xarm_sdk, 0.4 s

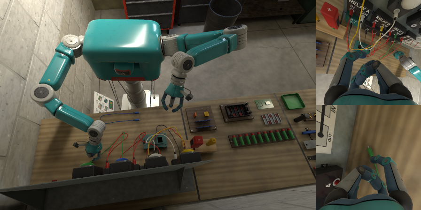R 601 -167 916, 52 -30 -80, -70 39 -60, 0, tips 0 22 80, 15 0 123, 0 -7 98, -15 0 123. L 424 249 1194, 58 -17 -80, 76 -24 60, 0, tips 0 -22 80, 15 0 123, 0 7 98, -15 0 123. Base. Camera 712 187 1860, -42 1 -91, 0 100 1
right.set_servo_cartesian([600.7, -167.4, 916.1, -142.9, -0.4, -119.3])
right.set_gripper_position(0)
right.move_thumb(0.0, 22.2, 80.0)
right.move_index(15.4, 0.0, 122.8)
right.move_middle(0.0, -7.3, 98.4)
right.move_ring(-15.0, 0.0, 123.1)
left.set_servo_cartesian([424.1, 249.1, 1193.7, 143.0, -0.2, 72.8])
left.set_gripper_position(0)
left.move_thumb(0.0, -22.1, 79.9)
left.move_index(15.1, 0.0, 122.9)
left.move_middle(0.0, 7.4, 98.1)
left.move_ring(-15.2, 0.0, 122.7)
base.move(0.0, 0.0, 0.0)

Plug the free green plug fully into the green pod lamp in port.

right.set_servo_cartesian([606.3, -171.5, 896.4, -142.8, -0.2, -119.2])
right.move_thumb(0.0, 23.6, 85.4)
right.move_index(14.4, 0.0, 122.0)
right.move_middle(0.0, -17.3, 87.4)
right.move_ring(-14.7, 0.0, 122.7)
left.set_servo_cartesian([424.1, 249.0, 1193.6, 143.0, -0.2, 72.8])
left.move_thumb(0.0, -23.4, 85.1)
left.move_index(15.0, 0.0, 123.0)
left.move_middle(0.0, 16.7, 86.7)
left.move_ring(-15.0, 0.0, 122.7)
base.move(0.2, 0.0, 0.0)
